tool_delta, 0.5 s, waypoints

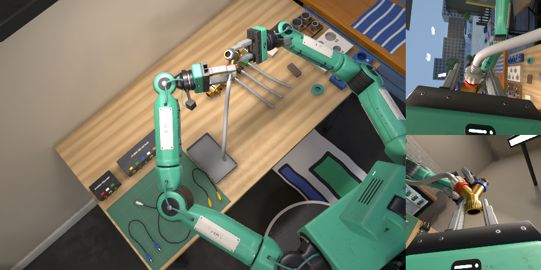R 1 995 653, -75 -34 -56, -4 -83 56, 33. L -16 983 579, 98 9 18, -10 99 4, 50. Camera 2332, -10 93 36, 99 11 0

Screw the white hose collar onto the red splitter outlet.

R501501500499500500467 L499500498588500470476
